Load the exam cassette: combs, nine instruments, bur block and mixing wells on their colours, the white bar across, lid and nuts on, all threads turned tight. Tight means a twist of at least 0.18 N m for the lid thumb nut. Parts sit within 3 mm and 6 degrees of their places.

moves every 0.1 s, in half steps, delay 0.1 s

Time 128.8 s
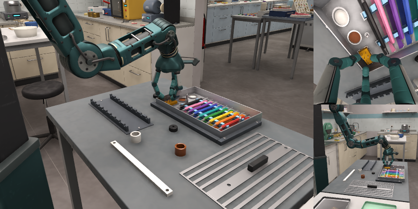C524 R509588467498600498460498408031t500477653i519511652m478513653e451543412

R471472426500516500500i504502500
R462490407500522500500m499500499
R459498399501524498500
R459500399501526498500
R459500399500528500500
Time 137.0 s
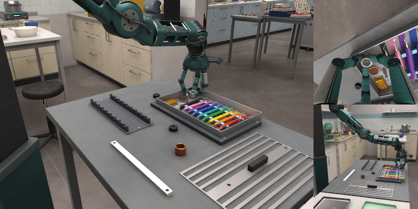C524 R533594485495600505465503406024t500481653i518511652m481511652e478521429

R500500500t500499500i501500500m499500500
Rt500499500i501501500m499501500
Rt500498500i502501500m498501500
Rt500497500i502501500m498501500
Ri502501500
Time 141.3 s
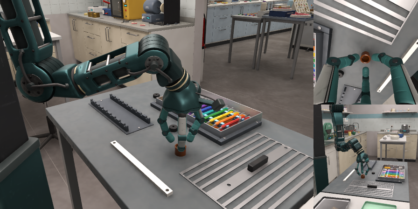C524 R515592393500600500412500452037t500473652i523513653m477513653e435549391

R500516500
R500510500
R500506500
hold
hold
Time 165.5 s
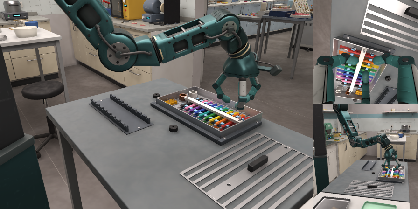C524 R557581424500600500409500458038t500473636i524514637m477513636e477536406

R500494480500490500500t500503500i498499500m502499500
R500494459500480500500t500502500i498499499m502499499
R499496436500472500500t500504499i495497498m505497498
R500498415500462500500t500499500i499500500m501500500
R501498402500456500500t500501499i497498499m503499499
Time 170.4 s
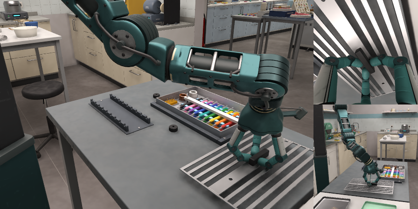C524 R557593378500600500461501408016t500484635i517510637m487507636e487527381

R460446498500532500500t500503498i490494494m506497495
R439466495500552500500t500504498m507496495
R424484493500564500500
R418494493500570500500i489494493
R418498493500572500500
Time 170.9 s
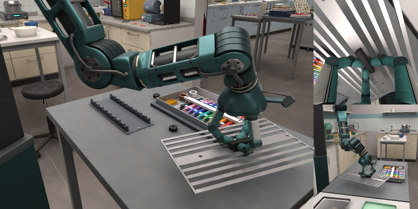C524 R541585377500600500425501434015t500486635i517510637m488507635e466541386

R420500494500572500500
R424504495500568500500
R439518495500556500500
R456532496499540502500
R475546498499522502500
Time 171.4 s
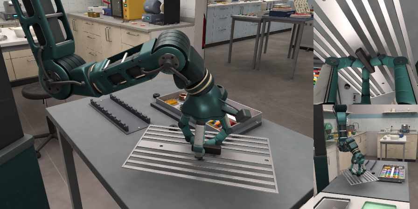C524 R524589375501600501402501482015t500486635i517510637m488507636e446548393

R489550500497510501500
R497544501
R500532500500500500500
R500520500
R500514500
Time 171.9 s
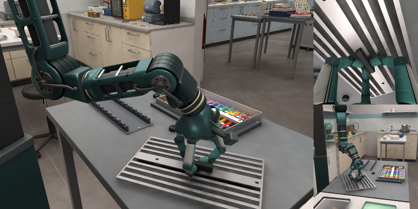C524 R522599375500600500401500487015t500486635i517510637m488507636e442548394

R500508500
R500506500
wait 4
R500502500m506497495
Rt500499499i493496495m502499497
Rt500493501i500500498m495503500
Rt500489502i504502499m490505501
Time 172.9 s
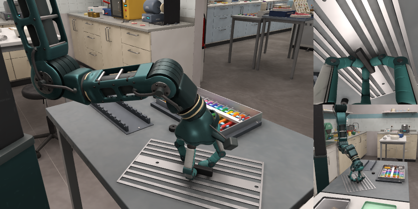C524 R523601375500600500401500487016t500485634i517510637m488507635e443548394

Rt500489503i505503500m490506502
Rt500494501i505503500
Rt500498500i503501500m497502501
hold
hold
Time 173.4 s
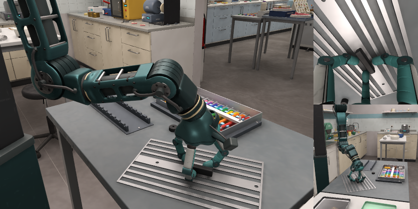C524 R523601375500600500401500487035t500474636i522513636m478513637e442548394

hold
R500498500
R498488499500498500500
R498474499500496500500
R498466499500484500500
R499468497500468500500t500502500
R500474496500450500500i499499500m501499500
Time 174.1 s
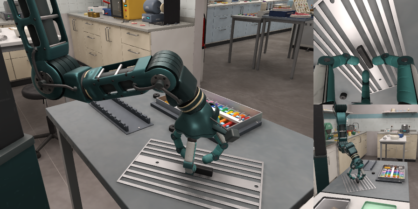C524 R522595375500600500403500475035t500474636i522513636m478513637e444548393

R499482493500438500500t500501500
R499490493500430500500
R499496493500428500500
R497500492500426500500
R497500492500428500500
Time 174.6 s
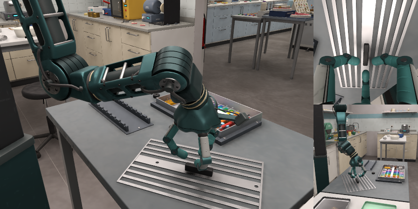C524 R521593373501600500435500424032t500476636i521512636m479512637e451546388

R498500495500442500500
R500498496500460500500
R501500498500480500500
R500500500
hold
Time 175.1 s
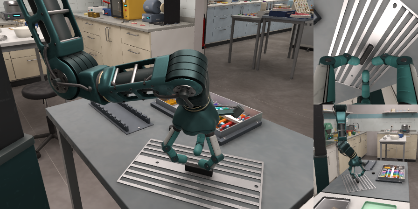C524 R521593372501600500462500407032t500476636i521512636m479512637e456545385

hold
R500512500499498502500
R500522500
R500524500501498503500
R500520500
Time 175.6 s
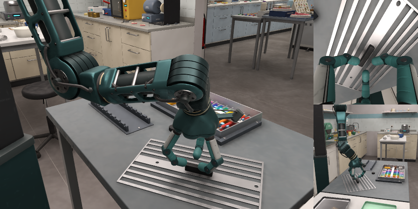C524 R521596373500600500464500407032t500476636i521512636m479512637e456545385

R500520500500500500500
R500520500
R498518499
R498512499
R500506500
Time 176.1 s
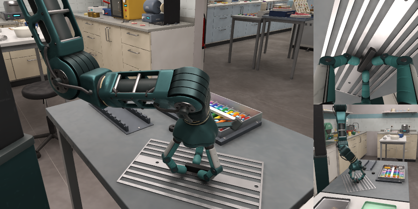C524 R521601372499600500463500407032t500476636i521512636m479512637e456545385

hold
hold
R500500500t500502500i498499500m502499500
Rt500508500i493496500m504497500
Rt500510500i491495500
Rt500504500i496498500m504497500
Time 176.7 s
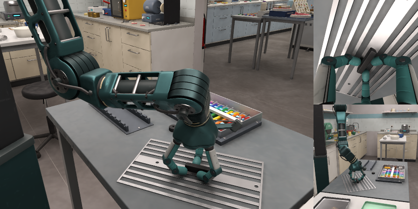C524 R521601373500600500464500407022t500481637i516509636m482510637e456545385

Rt500496500i501500500m504497500
Rt500496499i500500499m505497500
Rt500502498i497498498m502499498
Rt500506497i493496496m504498496
Rt500508496i491495494m506496494
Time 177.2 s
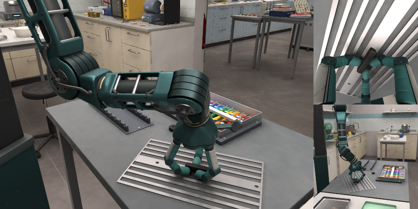C524 R521601372500600500464500407018t500480636i514508635m486508636e456545385

R500500500t500507496
Ri493496496
Rm505497497
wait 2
R500488500
R500472500
R501448503
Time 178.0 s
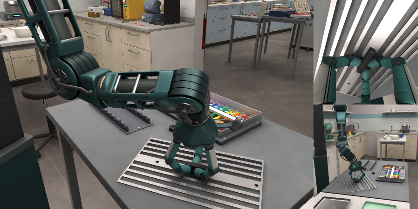C524 R521599372499600500464500407015t500480636i512507635m488507635e456545385

R501430507
R506432531500504500500
R512448558500510500500t500508496m503497498
R519472587500514500500
R523490604500516500500
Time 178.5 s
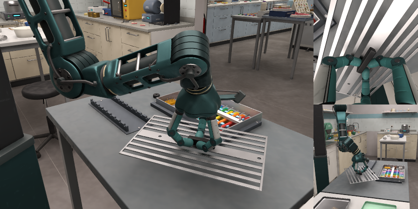C524 R524585383500600500458499409015t500480636i512507635m488507635e457545389

R524500611500518500500t500508495i495496496m503497497
R524500611501520498500i495496496m503497497
R523500608501520498500i495496496m503497497
R523500608503520499500i495496496m503497497
R525500609503522499500i495496496m502497497
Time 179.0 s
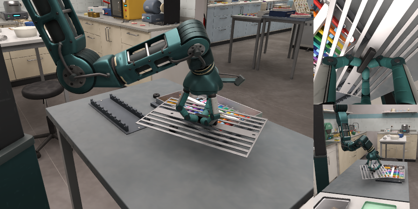C524 R530586412499600499443499418015t500480636i512507635m488507635e457545398

R525500609501524498500i495496496m502496498
R524498611501524498500i495496496m502496498
R523498608501526498500i496496496m502496498
R523498602501526498500i496496496m502496498
R520498589501524498500i496496496m502496498
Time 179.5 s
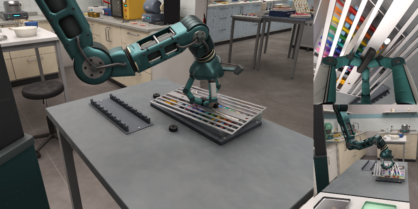C524 R537586440500600499426499432015t500480636i512507635m488507635e463543408

R513498565503518499500i496496496m502496498
R507498540503510499500i496495496m502496498
R504498517500504500500i496495496m502496498
R500496504500502500500i496495496m501496498
Ri496495496m501496498
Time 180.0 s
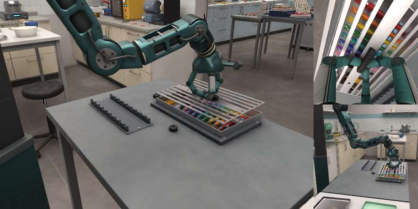C524 R539586450500600500420500440015t500480636i512507635m488507635e466540413

Ri496495496m501496498
Ri496495496m501496498
R498502499498500504500i496495496m501496498
R496506500497502507500t500509494i496495496m501496498
R497510501497502507500i496495496m501496498
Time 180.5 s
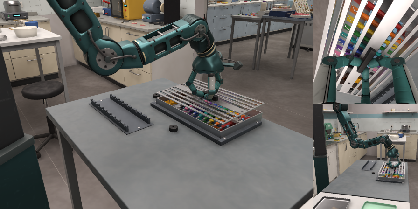C524 R539587450497600499420497440015t500480636i512507635m488507635e467540413

R499510502i496495496m501496498
R500508500i496495496m501496498
R498508499i496495496m501496498
R498508499i496495496m501496498
R500506500i497495496m501495498
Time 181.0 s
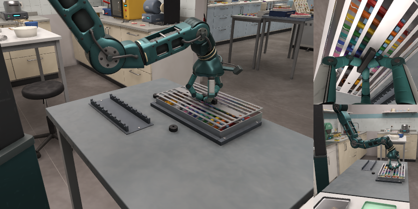C524 R538590450496600498420495440015t500480636i512507635m488507635e467540413

R502504501i497495496m501495498
R502504501i497495496m500495498
R501502498i497495496m500495498
R499500497i497495496m500495498
R498500499i497495496m500495498
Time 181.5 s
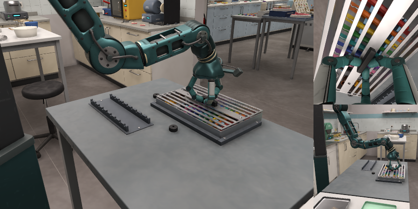C524 R539591450496600498420495440015t500480636i512507635m488507635e467540413

R497500501i497495496m500495498
R497502501i497495497m500495499
R500502500i497495497m500495499
Ri497495497m500495499
Ri497495496m500495498
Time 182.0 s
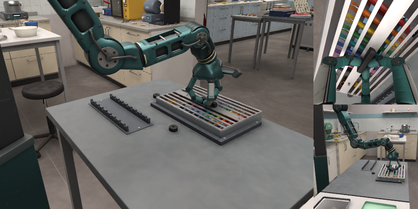C524 R539592450496600498420495440015t500480636i512507635m488507635e467540413

Ri497495496m500495498
Ri497495496m500495498
R500500500t500507496i498496498m500497499
Rt500502498i499499499m500499499
Rt500499500i501500500m499500500
Rt500499500i501501500m499501500
Rt500498500i502501500m498501500
Rt500498500i503501500m497501500
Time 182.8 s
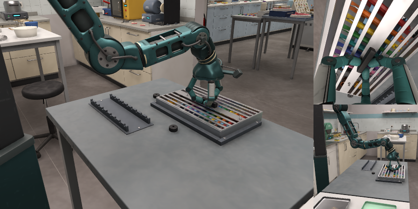C524 R539592450496600498420496440018t500478637i513508636m486508635e467540413

Rt500494500i507504500m493504500
Ri508505501m493504501
Rt500498500
Rm497502501
hold
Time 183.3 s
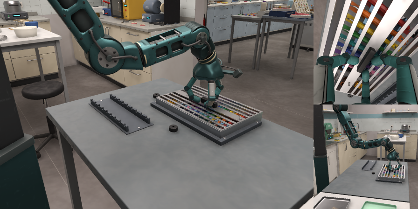C524 R539592450496600498420496440033t500474637i522512636m479512636e467540413

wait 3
R500498500
R500490500
R500478500
R500460500
R498450499
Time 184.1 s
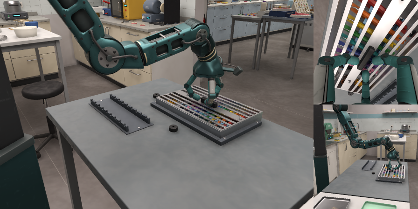C524 R539588450496600498420496440034t500474637i522513636m479512636e467540413

R500454500
R500470500
R500484500
hold
hold
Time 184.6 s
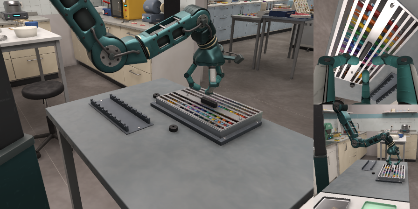C524 R538581450496600498420496440034t500474637i522513636m479512636e468539414

hold
Rt500498502i502501502m498501502
Rt500486511i513507511m487508511
Rt500466517i531518517m468518517
Rt500452514i542524514m458524514
Rt500457505i538522505m462522505
Rt500473498i524514499m476514499
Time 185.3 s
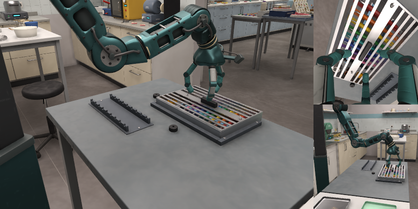C524 R539581450496600498420496440128t500427655i562536655m438536655e469539414

hold
hold
Rt500499500
hold
R498500499500498500500t500511500i495497500m505497500
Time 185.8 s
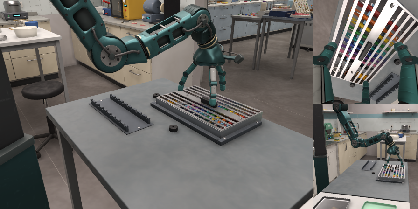C524 R539581450496600498420496440148t500415652i573542653m427542653e469539414

R495500496500496500500t500513500i490494500m510494500
R494500493500494500500t500511500i490494500m510494500
R492500492500492500500t500507500i491495500m509495500
R491500492502492501500t500505500i491495500m509495500
R488500488502488501500t500505500i491495500m509495500
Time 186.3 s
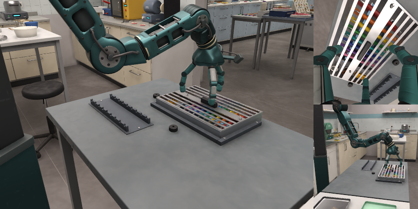C524 R537581448496600498423496437123t500430653i561535653m439535653e467540413

R486500487500486500500t500505500i491495500m509495500
R484500482501482498500t500507500i491495500m509495500
R481500479501480498500t500507500i491495500m509495500
R479500478502480501500t500508500i490494500m510495500
R477500477502478501500t500508500i490494500m510494500
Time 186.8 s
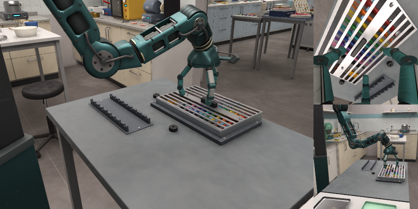C524 R533581444497600499433497426096t500440653i547527653m453527653e464542409

R474500474500474500500t500508500i490494500m510494500
R471500472501472498500t500508500i490494500m510494500
R472500470501472498500t500508500i489494500m511494500
R472500470502472501500t500511500i489494500m511494500
R472500470502472501500t500512500i489493500m511494500
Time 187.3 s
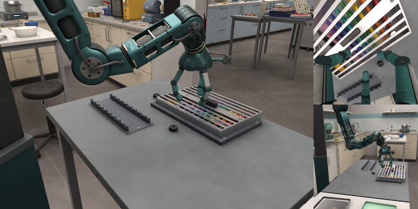C524 R526581437498600499452498412065t500452653i532519653m467519653e458545405

R472500470500472500500t500512500i495497500m505497500
R472500470501472498500t500513499i495497499m505497499
R472500470501472498500t500513499m504498499
R471504472500474500500t500503499i493496498m507496498
R475504476500478500500t500501500i498499500m502499500
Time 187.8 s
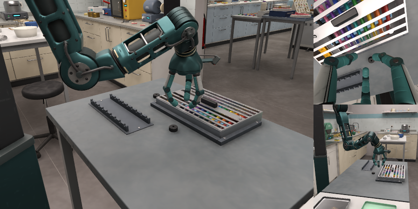C524 R518581429500600500478500402036t500472652i522513652m478513652e453546401

R479508478500480500500t500500501
R482510481500482500500t500506499i497498499m504498499
R484512482500484500500t500501500i501501500m499501500
R485512485500486500500t500501500i499500500m501499500
R488516488500490500500t500500501i502501501m497501501
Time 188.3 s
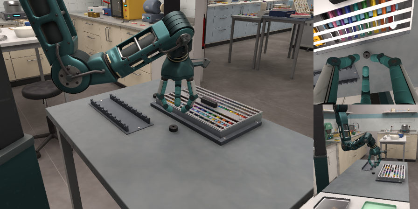C524 R513583424500600500493500400032t500474652i520512652m480512652e450547399

R492520492i502501501
R495522496500496500500t500501500
R497522497
R497520497500498500500
R499516497500498500500
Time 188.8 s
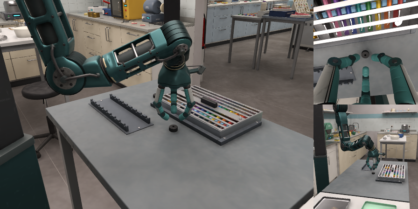C524 R512588423500600500497500400034t500474652i522513653m478513652e447548399

R498512499
R500512500
R500512500
R500508500
R500504500
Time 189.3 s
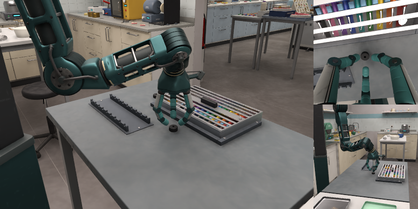C524 R511592422500600500498500400034t500474652i522513653m478513652e447548399

hold
hold
hold
R501510503
R502520505
R500524504
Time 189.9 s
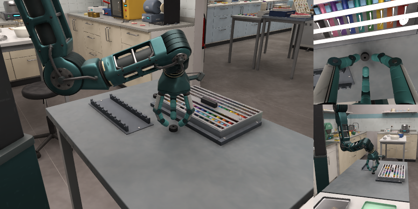C524 R512593423500600500498500400034t500474652i522513653m478513652e447548399

R499520502498500499500
R500516500
R500512500
hold
hold
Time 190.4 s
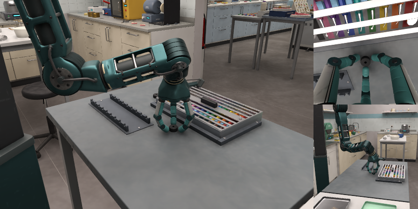C524 R512598423500600499498499400034t500474652i522513653m478513652e446548399

R500500500t500503500i497498500m502499500
Rt500505500i495497500m504498500
Rt500505500
Rt500505500i495497500m504497500
Rt500501500i499499500m501499500
